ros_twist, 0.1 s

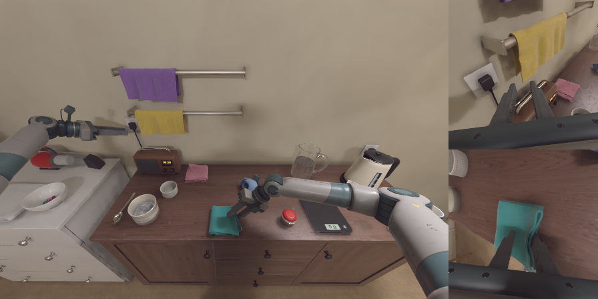R 533 -40 149, -1 57 -82, 0 -82 -57, 36. L 817 512 438, 66 -62 -42, -68 -73 0, 30. Base. Head 0 35. Camera 144 2 801, 82 0 -58, 0 -100 0

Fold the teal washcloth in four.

right_twist: {linear: {x: 0.000, y: -0.084, z: 0.044}, angular: {x: -0.17, y: 0.00, z: 0.00}}
right_gripper: {position: 0.036}
left_twist: {linear: {x: 0.000, y: 0.000, z: 0.000}, angular: {x: 0.00, y: 0.00, z: 0.00}}
left_gripper: {position: 0.030}
cmd_vel: {linear: {x: 0.000, y: 0.000}, angular: {z: 0.00}}
head: {pan: 0.00, tilt: 0.00}
